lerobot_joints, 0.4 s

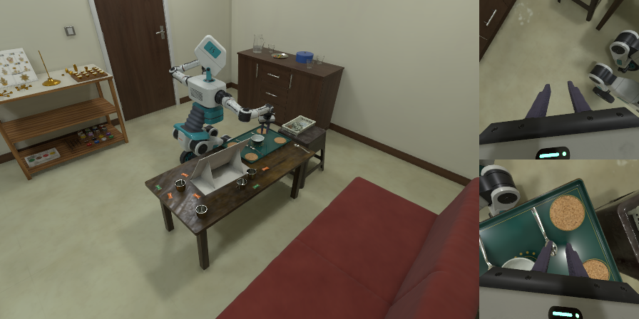R joints 86 109 -96 119 96 -73 -50, 293 -459 54, 11 18 -98, 85 -52 0, 35. L joints 108 90 -82 129 108 -95 -3, 335 329 219, 18 -19 -96, -71 -71 0, 45. Torso joints 26. Base. Camera -1257 -1789 1245, 56 58 -59, 73 -68 2
{"right_j1.pos": 86.2, "right_j2.pos": 108.6, "right_j3.pos": -95.6, "right_j4.pos": 118.9, "right_j5.pos": 96.3, "right_j6.pos": -73.4, "right_j7.pos": -50.2, "right_grip.pos": 27, "left_j1.pos": 108.1, "left_j2.pos": 90.1, "left_j3.pos": -81.6, "left_j4.pos": 129.2, "left_j5.pos": 108.3, "left_j6.pos": -95.1, "left_j7.pos": -2.5, "left_grip.pos": 35, "t1.pos": 25.6, "forward.pos": 0.0, "left.pos": 0.0, "turn_left.pos": 0.0}

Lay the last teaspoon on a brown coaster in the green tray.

{"right_j1.pos": 87.0, "right_j2.pos": 111.0, "right_j3.pos": -96.0, "right_j4.pos": 109.7, "right_j5.pos": 95.1, "right_j6.pos": -66.0, "right_j7.pos": -25.9, "right_grip.pos": 27, "left_j1.pos": 108.0, "left_j2.pos": 90.1, "left_j3.pos": -81.7, "left_j4.pos": 129.4, "left_j5.pos": 108.1, "left_j6.pos": -94.9, "left_j7.pos": -2.6, "left_grip.pos": 35, "t1.pos": 26.8, "forward.pos": 0.1, "left.pos": 0.0, "turn_left.pos": 0.0}
